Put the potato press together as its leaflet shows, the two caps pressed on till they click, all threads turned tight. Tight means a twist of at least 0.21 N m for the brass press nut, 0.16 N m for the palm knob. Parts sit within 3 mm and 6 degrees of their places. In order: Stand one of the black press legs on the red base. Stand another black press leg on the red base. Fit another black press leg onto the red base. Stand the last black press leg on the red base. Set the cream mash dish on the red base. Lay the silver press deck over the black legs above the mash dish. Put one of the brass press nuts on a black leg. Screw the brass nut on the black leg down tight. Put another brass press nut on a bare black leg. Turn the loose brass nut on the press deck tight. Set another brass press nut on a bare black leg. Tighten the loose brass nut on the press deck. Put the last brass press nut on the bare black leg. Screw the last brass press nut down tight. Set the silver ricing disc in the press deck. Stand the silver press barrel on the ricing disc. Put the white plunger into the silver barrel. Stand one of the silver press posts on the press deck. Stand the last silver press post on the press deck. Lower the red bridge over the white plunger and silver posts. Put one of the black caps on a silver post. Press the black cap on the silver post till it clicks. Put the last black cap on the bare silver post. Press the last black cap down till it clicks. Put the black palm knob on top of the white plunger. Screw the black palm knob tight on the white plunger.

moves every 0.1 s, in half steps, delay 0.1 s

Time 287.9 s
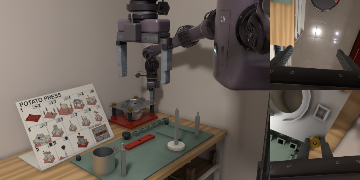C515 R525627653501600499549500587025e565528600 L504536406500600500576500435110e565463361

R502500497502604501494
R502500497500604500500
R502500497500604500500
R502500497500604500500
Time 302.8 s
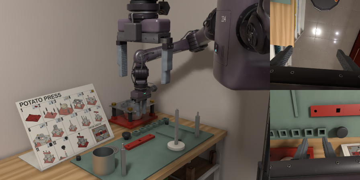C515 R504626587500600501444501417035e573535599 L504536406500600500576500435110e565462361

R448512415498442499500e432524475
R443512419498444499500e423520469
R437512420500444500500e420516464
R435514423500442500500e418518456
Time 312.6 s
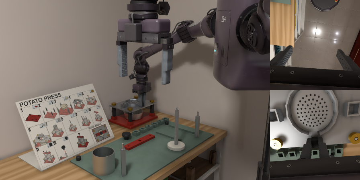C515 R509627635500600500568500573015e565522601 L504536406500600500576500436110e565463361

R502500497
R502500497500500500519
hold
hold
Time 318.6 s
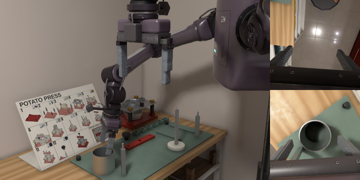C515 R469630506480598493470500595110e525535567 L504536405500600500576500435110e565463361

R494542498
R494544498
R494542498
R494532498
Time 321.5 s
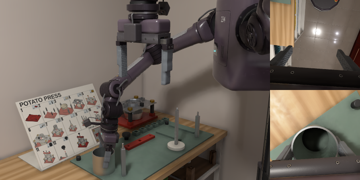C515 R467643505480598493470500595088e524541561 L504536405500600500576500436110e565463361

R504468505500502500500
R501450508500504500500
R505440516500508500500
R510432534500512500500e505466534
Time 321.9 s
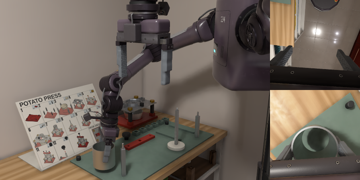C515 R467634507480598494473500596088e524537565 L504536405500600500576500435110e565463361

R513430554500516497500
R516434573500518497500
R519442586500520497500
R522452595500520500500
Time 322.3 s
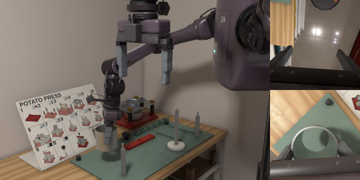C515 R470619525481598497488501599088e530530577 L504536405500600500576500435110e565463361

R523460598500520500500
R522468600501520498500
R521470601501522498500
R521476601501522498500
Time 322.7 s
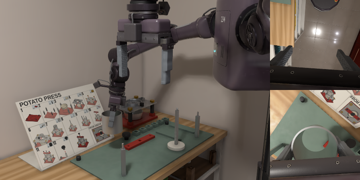C515 R474613544481598500502500600088e542524590 L504536406500600500576500436110e565463361

R523478601500520500500
R524482604500520500500
R524484604500520500500
R522486602500520500500
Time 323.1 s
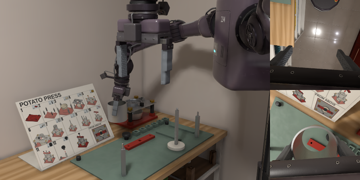C515 R479609567482598503518500598088e555520597 L504536406500600500576500436110e565463361

R523488601501520498500
R523490601503520500500
R522492602502520501500
R522492602502520501500
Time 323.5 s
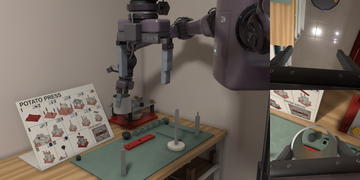C515 R483608590483598506533500595088e564518601 L504536406500600500576500436110e565463361

R523492601502522501500
R523494601502522501500
R523494601502520501500
R523494601502520501500
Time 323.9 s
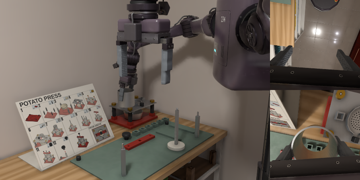C515 R488607613484598509547500588088e570516603 L504536406500600500576500435110e565463361

R523496601502520501500
R522498602502520501500e491496499
R522498600502520501500
R520502591502518501500
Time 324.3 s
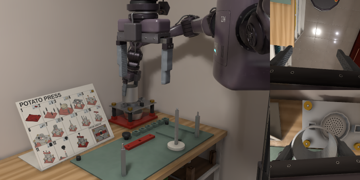C515 R493608638485598512562500579088e569515603 L504536406500600500576500436110e565463361

R519514576502516501500
R512520548503512502500
R510524524503510502500
R505514506
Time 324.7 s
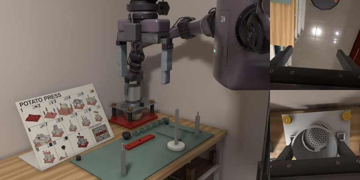C515 R495613648485598515568499573088e565518601 L504536406500600500576500435110e565463361

hold
hold
R502494497
hold
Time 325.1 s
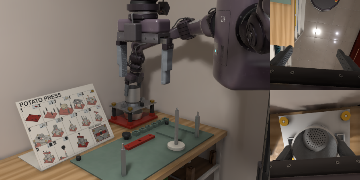C515 R495613648485598515568499573088e565518601 L504536406500600500576500436110e565463361

R505500496497500500500
R506504495
R508506496498500499500
R508506496
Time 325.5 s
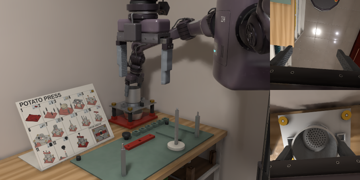C515 R495615648485598513568501573088e565519601 L504536406500600500576500435110e565463361

R505506496
R502506497
R502506497
R504506498
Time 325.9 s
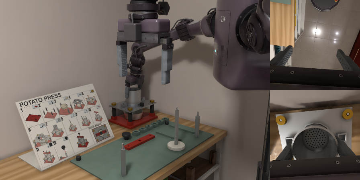C515 R496617648485598513568500573088e564520601 L504536406500600500576500435110e565463361

R504506498
R502502497
hold
hold
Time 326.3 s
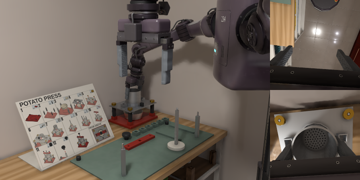C515 R496618648485598514568500573088e564520601 L504536406500600500576500435110e565463361

hold
R501496498500500500500
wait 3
R502496497
hold
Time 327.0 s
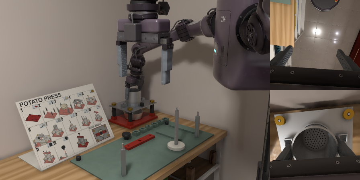C515 R496618648485598514568500573088e564520601 L504536406500600500576500436110e565463361

hold
hold
R504496498500500500522
hold
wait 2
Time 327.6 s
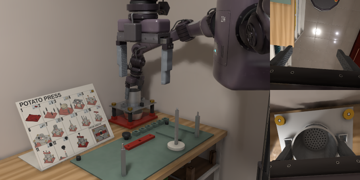C515 R496618648485598514568500573102e564520601 L504536406500600500576500436110e565463361

R502498497
hold
hold
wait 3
R504496495
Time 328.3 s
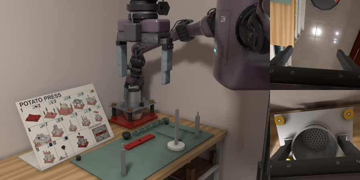C515 R496618648485598514568500573110e564520601 L504536406500600500576500435110e565463361

R503496492
hold
hold
hold
R505486496
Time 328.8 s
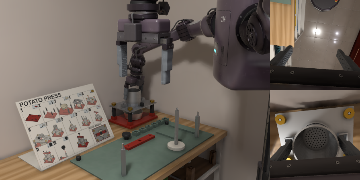C515 R496618648485598514568500573110e564520601 L504536406500600500576500435110e565463361

R507472493
R510454490
R511442485499498502486
R506438467
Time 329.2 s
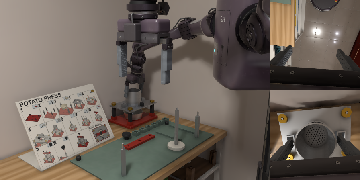C515 R497611646485598514568500573110e570516603 L504536406500600500576500436110e565463361

R500442446500498500460
R492458423500498500460
R488476405500496500460
R486486396500496500460
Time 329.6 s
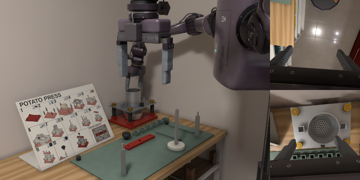C515 R496601633484598513567501574080e576513604 L504536406500600500576500436110e565463361

R489492396500496500461
R493494396500496500500
R497494394502496501500
R500496394500496503500
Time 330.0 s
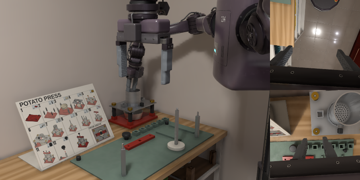C515 R493599608483598514564500577034e577513604 L504536406500600500576500436110e565462361

R505496395499494502500
R512496395
R516498396500496500500
R522498398502494501500
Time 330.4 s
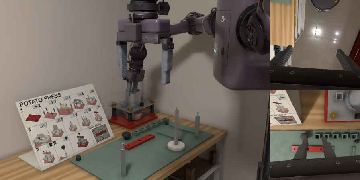C515 R495599588482597513562501578034e574514604 L504536406500600500576500435110e565462361

R528498400
R533498400500496500500e466508493
R537498401500496500500e461508492
R542496404502496501500e458512490
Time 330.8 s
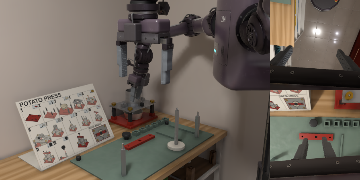C515 R502599563480597514559501581034e568516602 L504536406500600500576500436110e565462361

R546498405502496501500e452516488
R549500405500494500500e441508482
R548500409500494500500e428488477
R547498421e420474467
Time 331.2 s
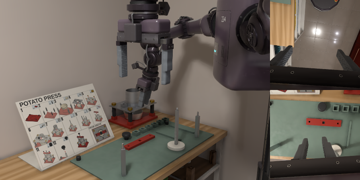C515 R512599543479597513556501583034e556516598 L504536406500600500576500436110e565462361

R545498431502498501500e418470463
R536498447e433476464
R526498464500498500500e453482469
R516500482e475492487
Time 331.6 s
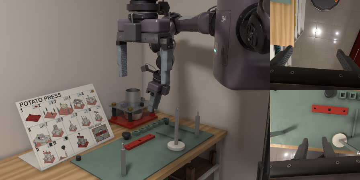C515 R519598532478597514555500584034e541511591 L504536405500600500576500435110e564462361

Re494500495
hold
hold
hold
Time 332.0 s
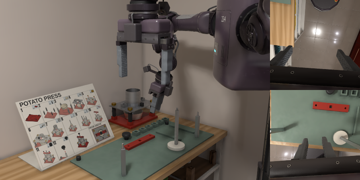C515 R520598530478597514554500584034e540511590 L504536406500600500576500435110e565462361

hold
R502500501
hold
hold
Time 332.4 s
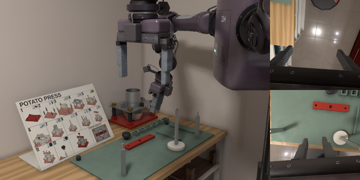C515 R520598531478597513554500584034e541511590 L504536405500600500576500436110e565462361

R502500501
hold
hold
B499499495
B498497482
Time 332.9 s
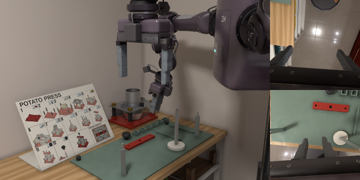C515 R520599531478597514555500584034e542511591 L504536406500600500576500435110e564462361

B495494464
B493492449
B492491441
B492491440
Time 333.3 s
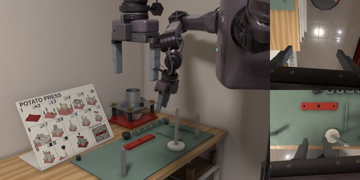C515 R532599545481597517566500575034e562511601 L498536423500600500566500425110e552462370

B493492447
B495494461
B498497480
hold
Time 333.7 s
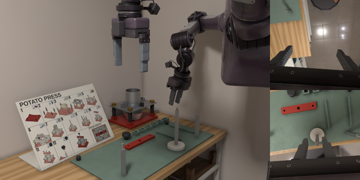C515 R544599556482597518574501567034e580511607 L496536440500600500557500418110e542462380

hold
hold
hold
hold
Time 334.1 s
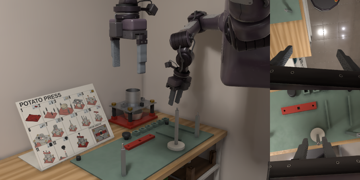C515 R543599554483597519574500567034e579511607 L495536438500600500557500418110e542462379

hold
hold
hold
hold
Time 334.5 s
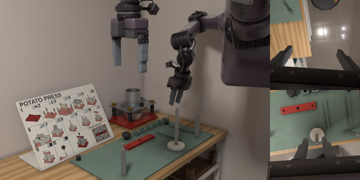C515 R543599555482597519574501567034e579511607 L496536439500600500557500418110e542462379

R502492497496526499500e486482495
R504484498492550497500e474458488
R504480498492560497500e470444483
R505480496494560498500e473440483
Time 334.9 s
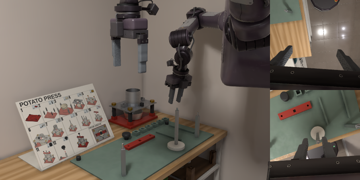C515 R544596555490598519591502542034e575503605 L495536438500600500557500418110e542463379

R505482494494560498500e472440474
R501484491495562496500e472442474
R500492490498562496500e469462475
R498498489500560497500e469474475
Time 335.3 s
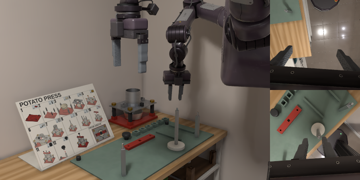C515 R544593553502598518600500491034e569492600 L496536438500600500557500418110e542462379

R498506489501560498500e467486474
R501512491502560497500e471502482
R502514494504560495500e475510487
R504516495505562496500e476498482
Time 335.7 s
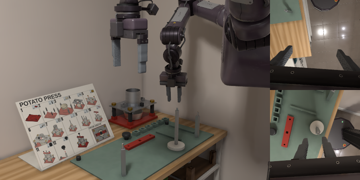C515 R543595551511598517588498453034e563491596 L495536438500600500557500418110e542462379

R504516498508560499500e475498480
R506514499510556497500e481508489
R506508499504534498500
hold
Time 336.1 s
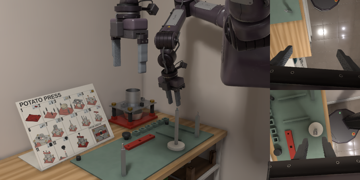C515 R544599551520597517564500423034e560492593 L495536438500600500557500418110e542463379

R502500501500502500500
hold
hold
R508510503
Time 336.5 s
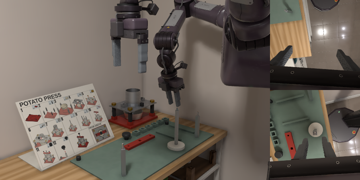C515 R544599551520597516563500423034e559492593 L496536438500600500557500418110e542463379

R513526507
R516540509
R515550511
R515552511
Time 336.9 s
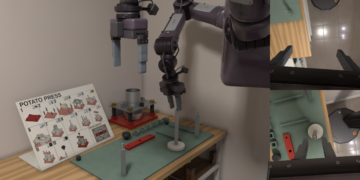C515 R546608553520597516563500423034e559497594 L495536438500600500557500418110e542463379

R513550509
R510542507
R508530506
R506514502
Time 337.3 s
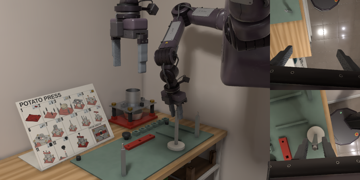C515 R548617554520596516563500423034e558503594 L495536438500600500557500418110e542463379

hold
hold
R503500500502500501466
hold
R502498501500500500500
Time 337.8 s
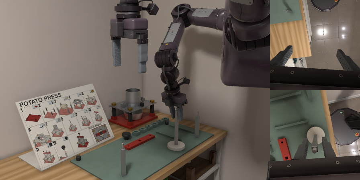C515 R548617554520597517563501423034e558503594 L495536438500600500557500418110e542463379

R502498501
hold
hold
hold
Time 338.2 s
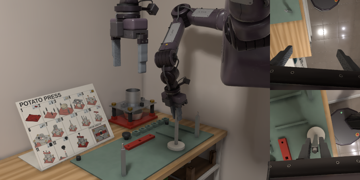C515 R548617554520597517563500423012e558503594 L495536438500600500557500418110e542463379

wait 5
R504498501
hold
hold
hold
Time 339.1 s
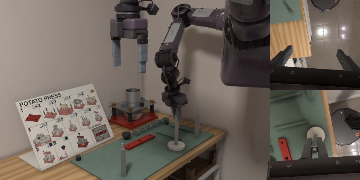C515 R548617554520597517563500423011e558503594 L495536438500600500557500418110e542463379

R502484501
R502466501499498502500
R502452501497492500500
R499440504497486500500
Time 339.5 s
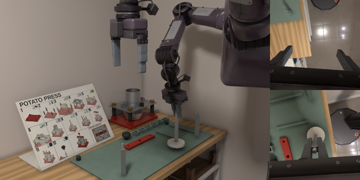C515 R548611555519597516566500424011e561500596 L495536438500600500557500418110e542463379

R495426511496478502500
R490414520496470502500
R485408531496466502500
R478410541496462502500e561442515
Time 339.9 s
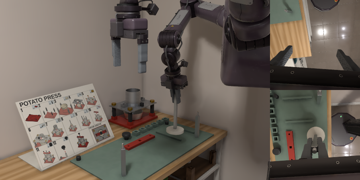C515 R545593559515598517580498440011e571490601 L495536438500600500557500418110e542463379

R473416554496460502500e563440509
R467422563498462503500e563460511
R462430569498462503500e558480512
R460440575498460503500e552490510
